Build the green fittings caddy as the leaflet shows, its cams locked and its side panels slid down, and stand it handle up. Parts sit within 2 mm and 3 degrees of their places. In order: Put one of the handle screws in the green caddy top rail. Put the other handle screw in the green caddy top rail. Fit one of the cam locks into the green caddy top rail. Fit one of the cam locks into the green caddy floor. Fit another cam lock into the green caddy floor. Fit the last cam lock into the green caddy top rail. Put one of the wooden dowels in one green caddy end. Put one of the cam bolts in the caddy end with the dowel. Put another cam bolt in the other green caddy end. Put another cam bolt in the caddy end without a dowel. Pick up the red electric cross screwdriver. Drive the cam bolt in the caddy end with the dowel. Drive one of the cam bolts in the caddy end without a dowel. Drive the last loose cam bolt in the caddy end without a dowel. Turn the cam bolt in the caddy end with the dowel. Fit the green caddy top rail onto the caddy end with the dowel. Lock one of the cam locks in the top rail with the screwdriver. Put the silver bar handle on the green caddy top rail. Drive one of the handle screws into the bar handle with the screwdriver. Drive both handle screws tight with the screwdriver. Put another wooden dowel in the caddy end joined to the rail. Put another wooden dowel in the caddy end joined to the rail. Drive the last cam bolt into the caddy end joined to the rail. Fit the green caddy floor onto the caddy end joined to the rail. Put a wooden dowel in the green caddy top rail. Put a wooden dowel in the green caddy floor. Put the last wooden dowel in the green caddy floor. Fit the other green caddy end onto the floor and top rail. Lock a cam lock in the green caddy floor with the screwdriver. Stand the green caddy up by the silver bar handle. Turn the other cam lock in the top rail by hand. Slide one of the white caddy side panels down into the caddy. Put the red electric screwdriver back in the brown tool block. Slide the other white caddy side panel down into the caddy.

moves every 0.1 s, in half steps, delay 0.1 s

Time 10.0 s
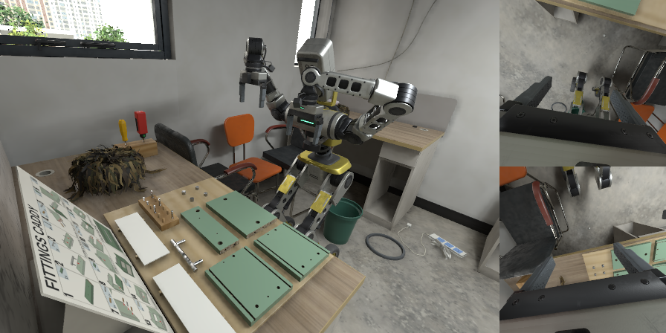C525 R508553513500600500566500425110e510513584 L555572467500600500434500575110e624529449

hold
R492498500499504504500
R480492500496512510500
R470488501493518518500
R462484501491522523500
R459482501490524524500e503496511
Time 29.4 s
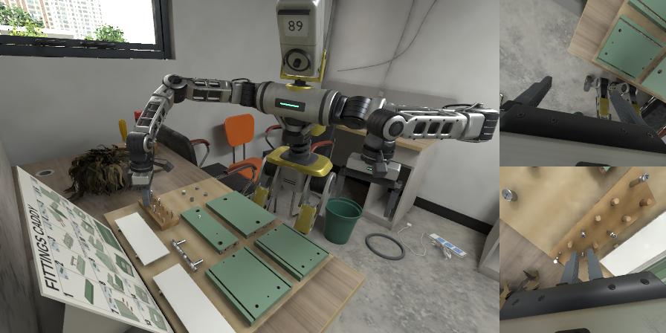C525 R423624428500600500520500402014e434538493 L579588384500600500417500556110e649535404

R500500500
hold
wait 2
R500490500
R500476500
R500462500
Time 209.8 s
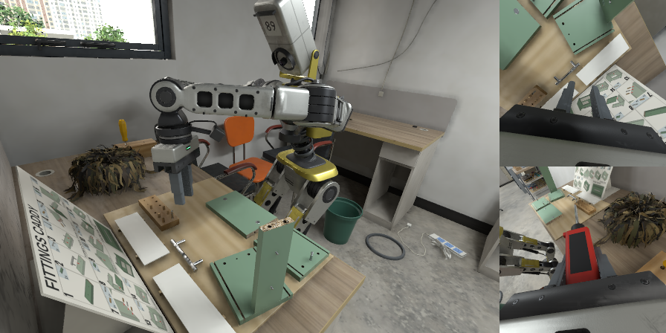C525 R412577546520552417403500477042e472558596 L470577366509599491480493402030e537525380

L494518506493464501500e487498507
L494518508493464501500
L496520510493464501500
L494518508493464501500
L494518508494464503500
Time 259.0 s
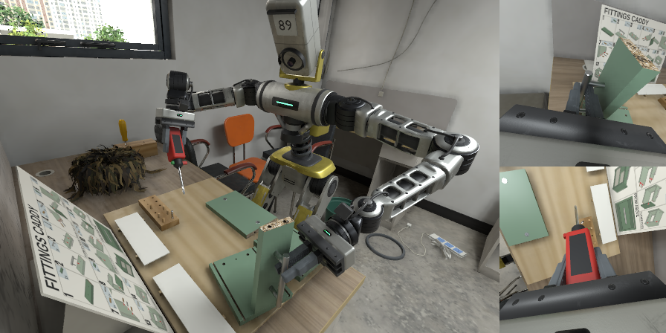C525 R444577436494595469426475438042e436556517 L521593332417534456454500589011e627550387

R437470584514510503500e489448569
R438470586513510499500e495456566
R442470587511510497500e501466564
R447470586510510496500e504468564
R450472589509508492500e506478558
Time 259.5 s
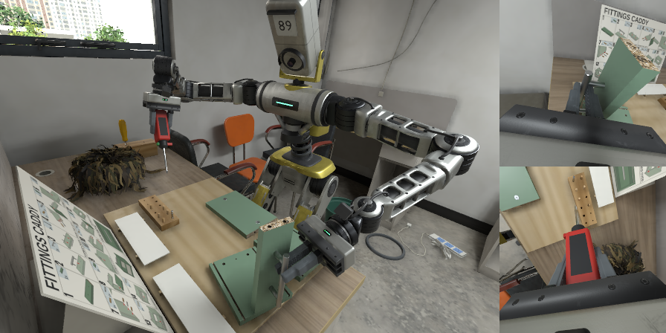C525 R428570459490598483421482442042e434546534 L521593332417534456454500589011e627550387

R451474587506508489500e512486555
R454474587503508486500
R457474587500506483500
R460474582499506482500
R468480568500504486500
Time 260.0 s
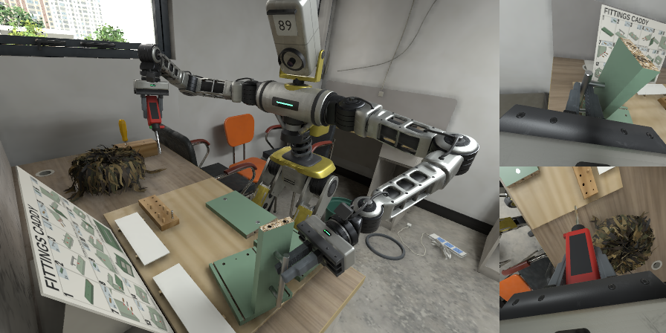C525 R415563482501599487415494447042e437542549 L521593332417534456454500589011e627550387

R477484548500504492500
R488492525499502496500
hold
hold
hold
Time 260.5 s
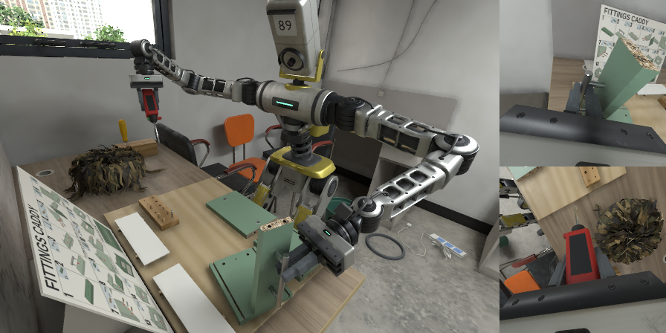C525 R410560493508599486414500449042e439541554 L521593332417534456454500589011e627550387

hold
L500500500500500500513
hold
hold
hold
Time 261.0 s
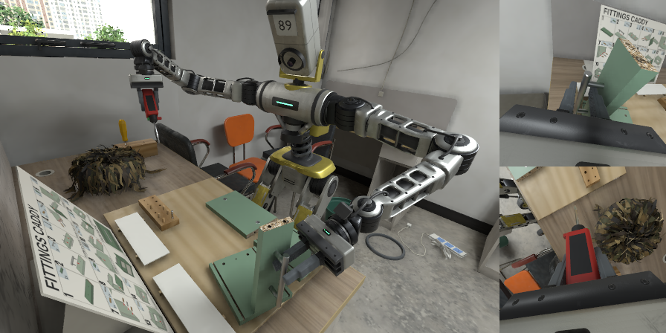C525 R410560493508599486414500449042e439541554 L521593332417534457454500589024e627550387

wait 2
L511496506
L532486516
L548480523
L552478527
L553478529
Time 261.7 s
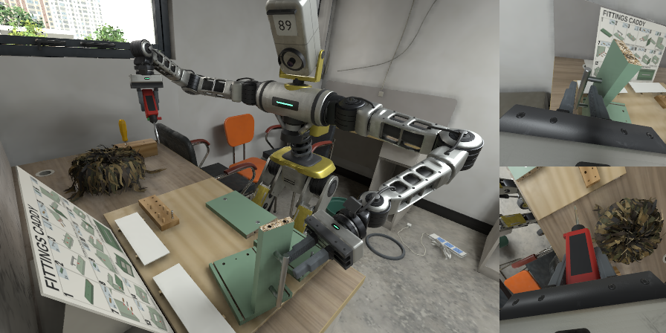C525 R410560493508599486414500449042e439541554 L527590335417534456453500588024e632547391

L553478529
L553478529
L553478529
L541480530500500503493
L512486533500500506500
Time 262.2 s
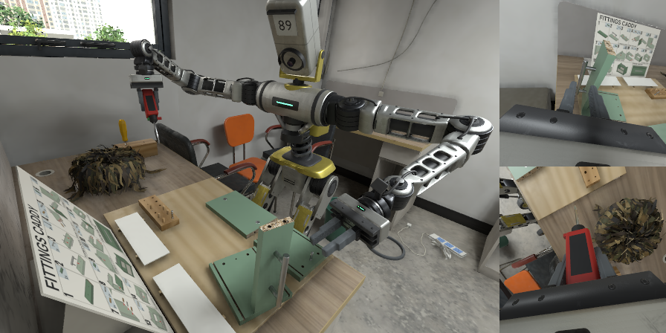C525 R410560493508599486414500449042e439541554 L541584343417534456453500588024e645540402

L493490535499500507500
L478494532499498507500
L469498528500498508500
L460502525500498508500
L459502524500498508500
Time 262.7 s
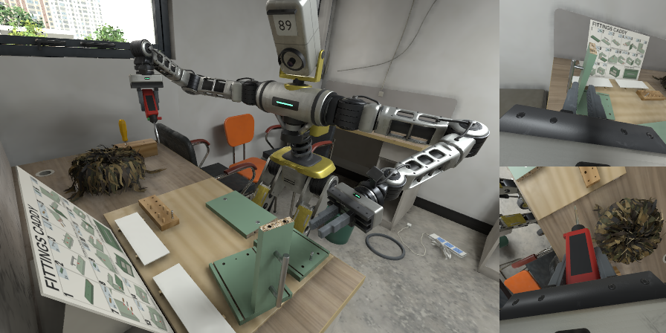C525 R410560493508599486414500449042e439541554 L539582351415529455452497588017e648546406

L456502526500498508500
L446504531500496508500
L437504536498494510500
L429504542500494511500e413436417
L416508549503492511500e386458415
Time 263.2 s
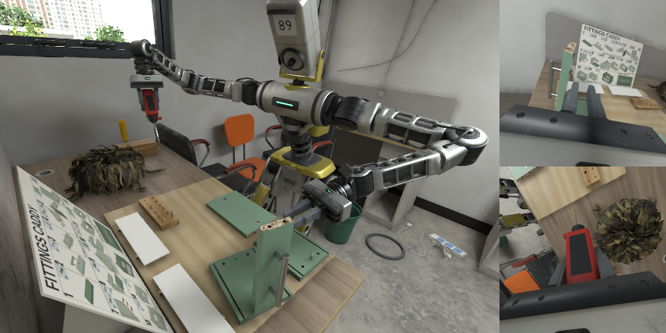C525 R410560493508599486414500449042e439541554 L526583359415521452449494586017e639545396

Re501492501 L410512549506488509500e372490424
L410516551506486506500e369514438
Re501494504 L413516549507486501500e372532458
L413520549509486497500e372536472
L413524546511486494500e367526484
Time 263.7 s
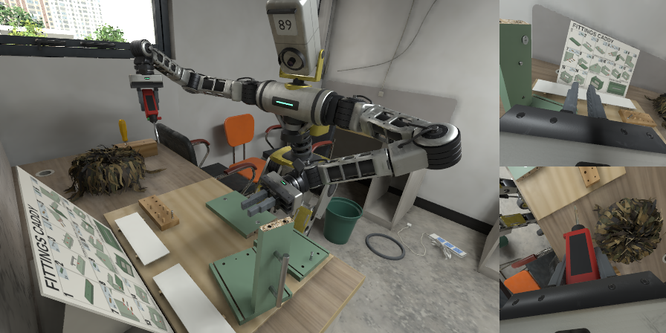C525 R410560493508599486414500449042e439540555 L502586372419518444441487580017e606544378

L413524546513486490500e366516497
L415526547516488485500e370506510
L413528549517490480500e380504520
L415528547519492476500e388498528
L422532546520496472500e403496533
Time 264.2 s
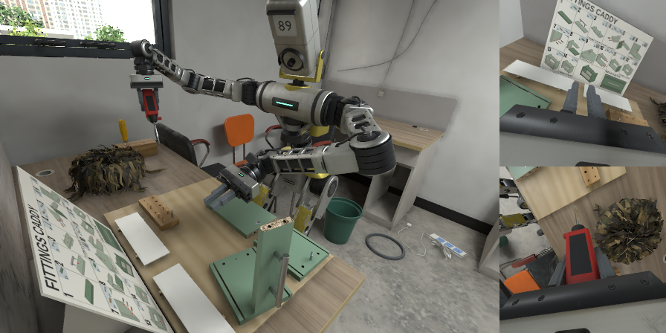C525 R410560493508599486414500449042e439540554 L478593385430534438431485570017e570548378

L427532543522498471500e415494536
L433532540522500471500
L439532538520504469500
L443526533519508471500
L450528532520510472500
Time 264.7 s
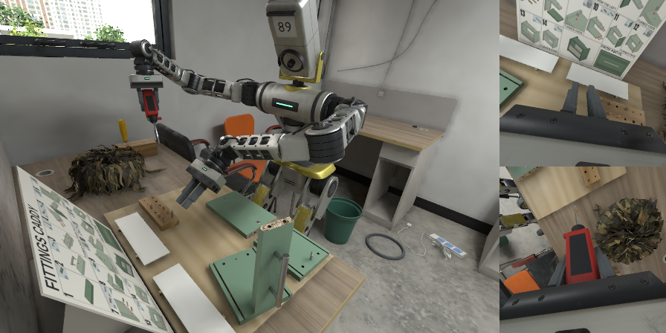C525 R410560493508599486414500449042e439541554 L458602396444563446426492567017e547547388

L453528529520510472500
L456528526517512472500e449502545
L457528525517512472500
L464528521514510478500
L479532515509506486500
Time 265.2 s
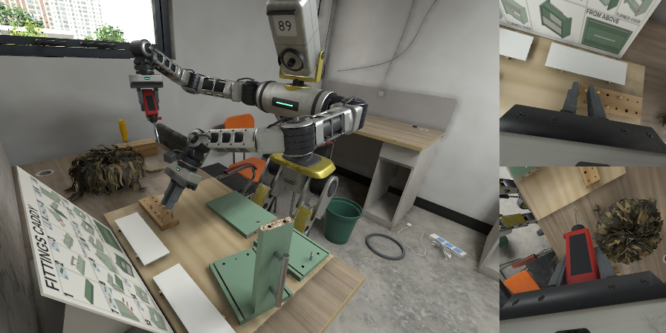C525 R410560493508599486414500449042e439540554 L445610404460584464432499573017e534549400

L490524507504502493500
hold
hold
hold
hold
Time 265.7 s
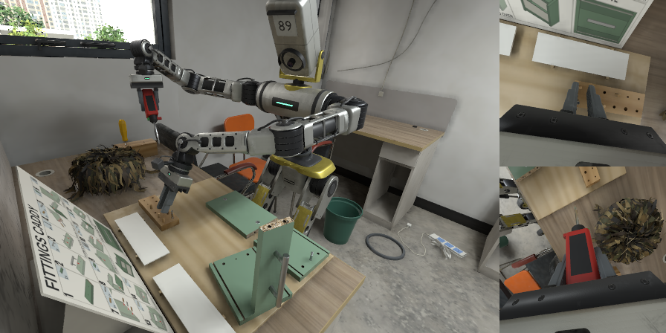C525 R410560493508599486414500449042e439540554 L442615406465588469433500575017e530552405

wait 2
L500520497
L501538496500502503500
L503542497
L501532499
L501518501
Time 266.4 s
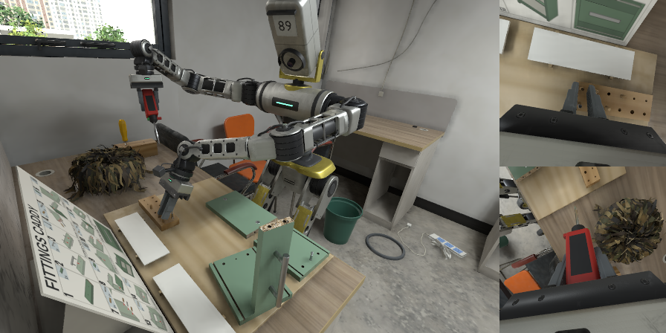C525 R410560493508599486414500449042e439540554 L442621405464588469434499575017e530555405

L500506500
hold
hold
L501500501500500500483
hold
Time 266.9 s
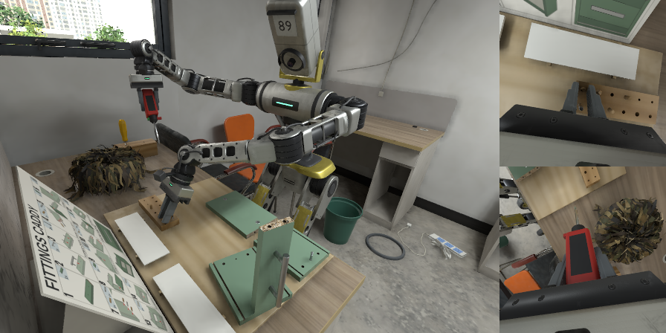C525 R410560493508599486414500449042e439540554 L442623405464588469434500575017e530557406

hold
hold
hold
hold
hold
L499488499
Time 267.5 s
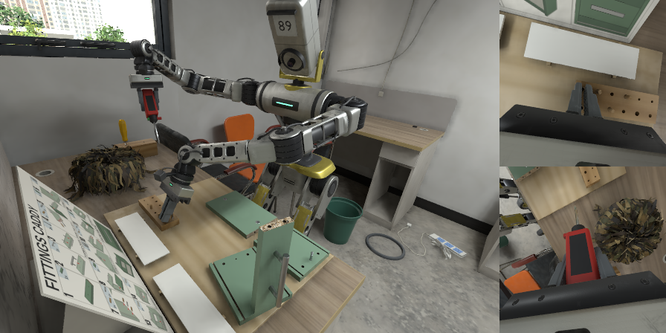C525 R410560493508599486414500449042e439540554 L443623406464588469434500575006e530557406

L499476499
L500462500e497474494
L506456497
L524456482
L548462464
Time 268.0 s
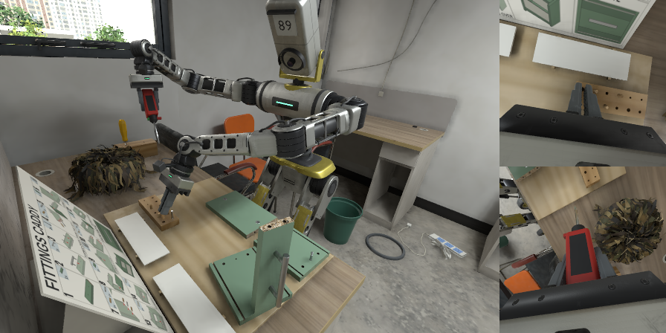C525 R410560493508599486414500449042e439540554 L443615405464588469434500575006e531552404

L567474446
L578490440e576484434
L583500436e577488441
L584502434e583488447
L584502434
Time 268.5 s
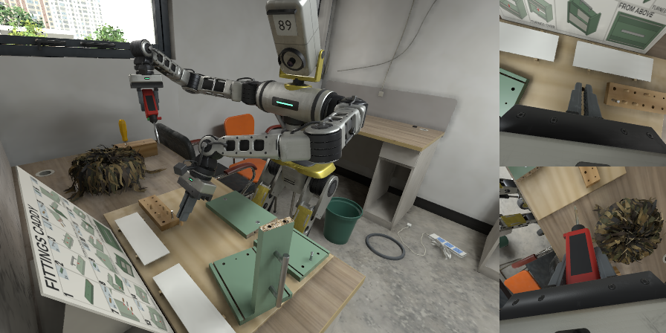C525 R410560493508599486414500449042e439540555 L463610390464588469434499575006e548547388

L584500434
L584498434
L583502436
L576514443e574496484
L563524453
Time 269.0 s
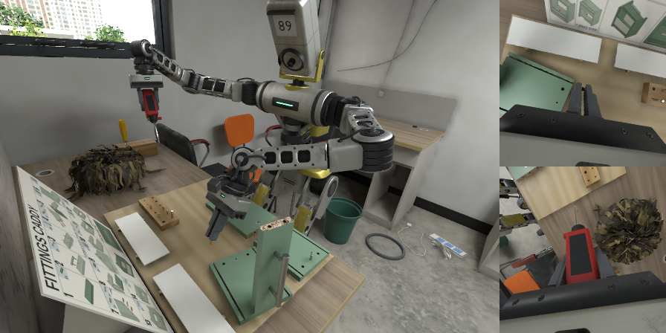C525 R410560493508599486414500449042e439540554 L485611372464588469434499575006e573546378

L537536469
L514544489
L501528499
L499508501
hold
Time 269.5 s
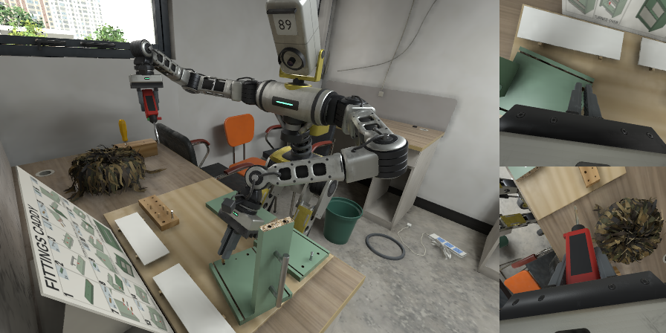C525 R410560493508599486414500449042e439540555 L492619367464588469434500575006e580549377

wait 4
L501502501499500499500
L501506501497500497500
L500508503
L501510501497500500500
L501514501
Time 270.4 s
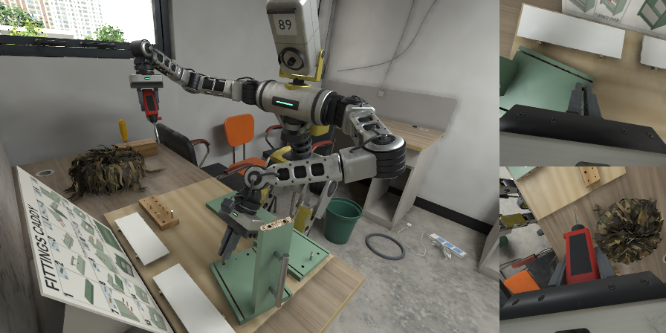C525 R410560493508599486414500449042e439540555 L492620367465588468434501575006e580549377

L501518501
L500522500
L500528500
hold
L501520501503500497500
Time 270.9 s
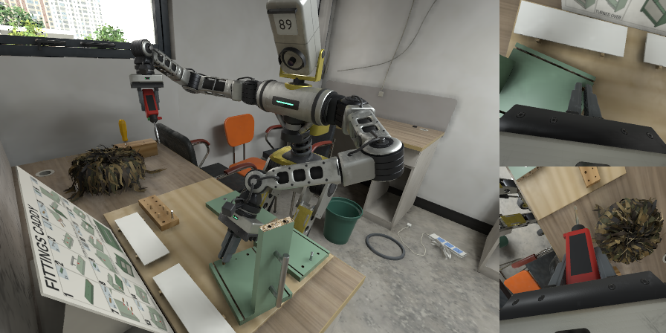C525 R410560493508599486414500449042e439540555 L492623368464587466434502575007e579551377

L501520501
hold
hold
L501506501
L501496501503500497511
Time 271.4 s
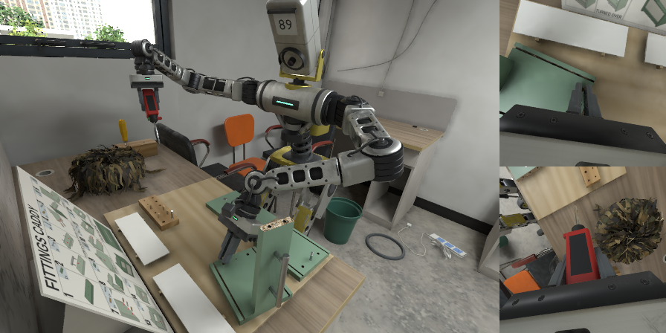C525 R410560493508599486414500449042e439540555 L492623368464587466434502575006e579551377

L501494501501500499500
hold
hold
L500496500
L500472500
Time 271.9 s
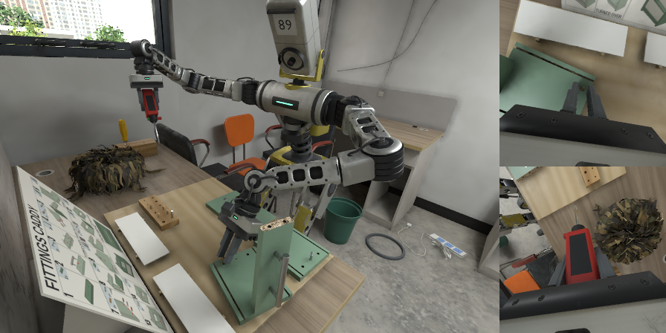C525 R410560493508599486414500449042e439540555 L492622368465588467434502575017e579551377

L496450504500502500500e500470497
L476454521500514497500
L457470542501526493500
L447486552503530492500
L444494555503532492500
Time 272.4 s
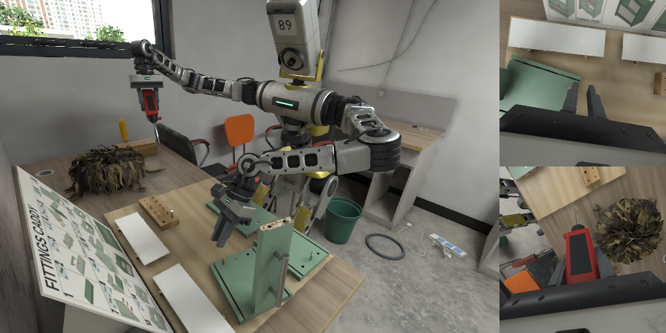C525 R410560493508599486414500449042e439540555 L486613374464589472444503583017e576546377

L443500556501534493500
L443500556501534493500e446496516
L444498555501534493500e439496521
L444498555501534493500e442498523
L446500556503534492500
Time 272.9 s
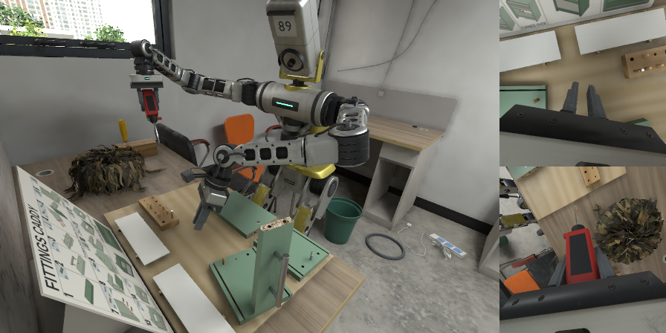C525 R410560493508599486414500449042e439540554 L471613389464592485473505596017e561545381

L446498556504532493500
L446500556503532494500
L444500555501534493500
L444498555501534493500
L446498556501534493500
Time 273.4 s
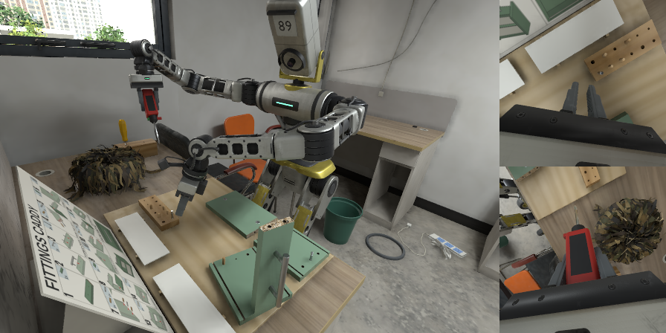C525 R410560493508599486414500449042e439540554 L455612404468595499505503600017e544548390

L447500555501532493500
L450502549501530493500
L464510535501522496500
L481520521500514497500
L491514508
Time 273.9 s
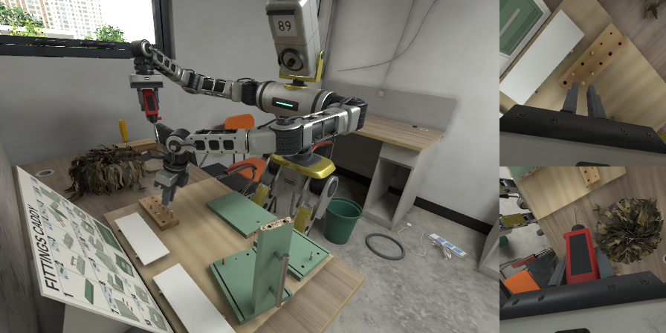C525 R410560493508599486414500449042e439540554 L443614416475597508530500595017e529551406

hold
hold
hold
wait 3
L501520499e500504503
L501538499e499514507
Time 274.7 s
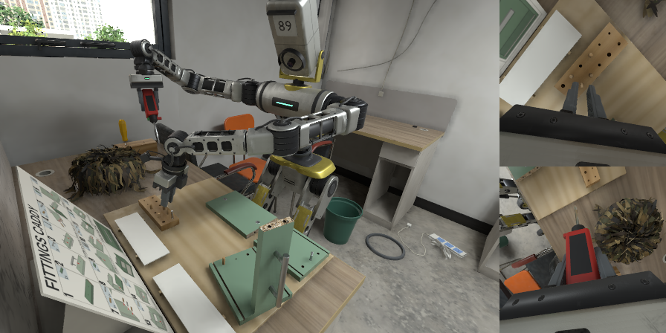C525 R410560493508599486414500449042e439540554 L443615417476597508532500595017e527552408

L501540499e497520508
L501532499e499518507
L500520500e501508504
hold
hold
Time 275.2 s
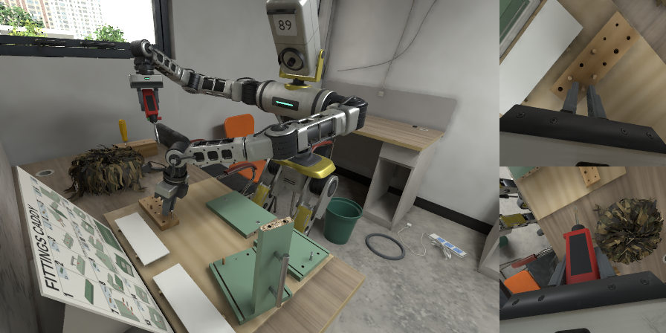C525 R410560493508599486414500449042e439540555 L443624417476597508532500595017e527556410

hold
L501498499500500500483
hold
L500500500
hold
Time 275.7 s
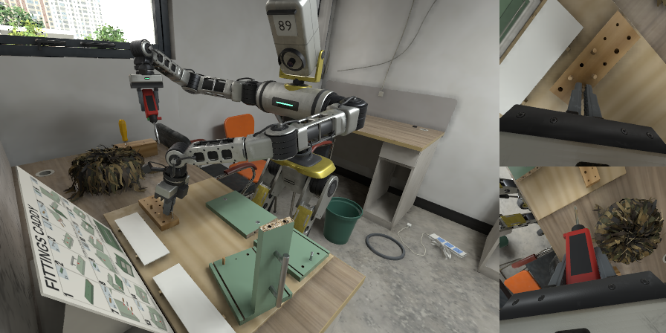C525 R410560493508599486414500449042e439540554 L443624416475597508532500595006e527556410

hold
hold
L500488500
L500476500
L501464499
L503458497
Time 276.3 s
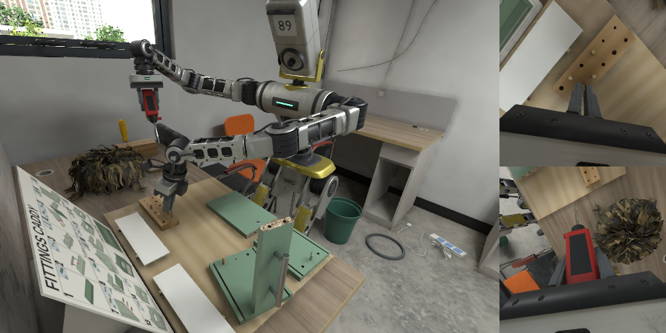C525 R410560493508599486414500449042e439540554 L443620417475597508532500595006e527555409

L514444486503502500500
L531434472504504499500
L550438454506506497500
L564450446509506497500
L573464440507508499500e569482436
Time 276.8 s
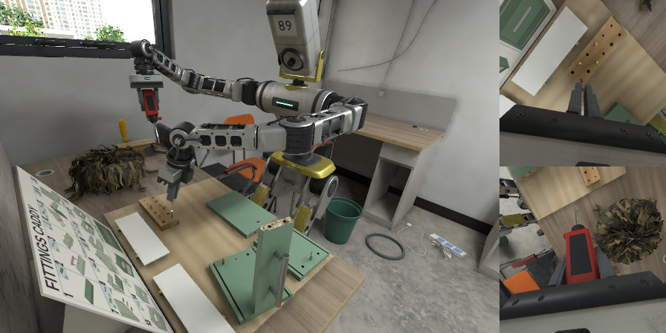C525 R410560493508599486414500449042e439540554 L451605409476596511535497594006e534547400

L578474440506508500500e577482439
L584484440506508500500
L587492443503510500500
L588498444500510500500
L590504449500510500500
